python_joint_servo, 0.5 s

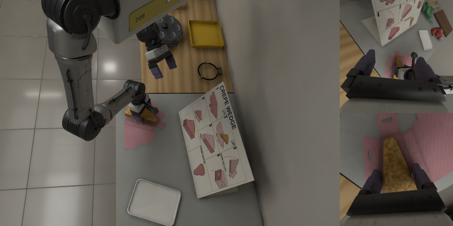R joints 16 19 -109 88 -10 -65 -84, 123 -41 27, 30 9 -95, 28 -96 0, 74. L joints -42 26 -54 122 -74 -54 -82, 107 85 244, 80 -9 -59, 11 -95 29, 94. Torso joints 712. Base. Camera 502 -463 1190, -23 40 -89, 69 71 14
right.servo_j([0.280, 0.338, -1.897, 1.530, -0.176, -1.138, -1.468])
right.gripper.move(0.074)
left.servo_j([-0.733, 0.456, -0.940, 2.137, -1.294, -0.945, -1.431])
left.gripper.move(0.094)
torso.move(0.712)
base.move(0.000, 0.000, 0.000)

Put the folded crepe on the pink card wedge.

right.servo_j([0.287, 0.327, -1.915, 1.503, -0.173, -1.123, -1.448])
right.gripper.move(0.088)
left.servo_j([-0.733, 0.455, -0.940, 2.136, -1.294, -0.944, -1.429])
